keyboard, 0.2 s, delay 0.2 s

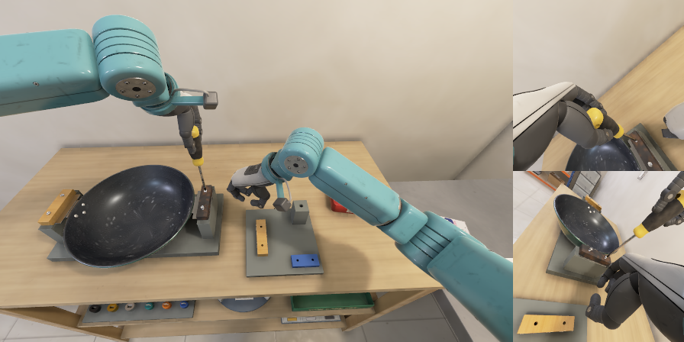R -21 435 312, 0 100 0, -90 0 44, 6, tips 17 32 106, 18 63 108, 6 43 75. L -139 281 364, 0 100 -1, 8 -1 -100, 23, tips 15 -26 124, 24 -64 126, 7 -63 125. Base. Head -3 46. Camera 576, 0 72 70, 100 0 0

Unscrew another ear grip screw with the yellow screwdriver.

R> x1 L> a1 s1 q25 x15
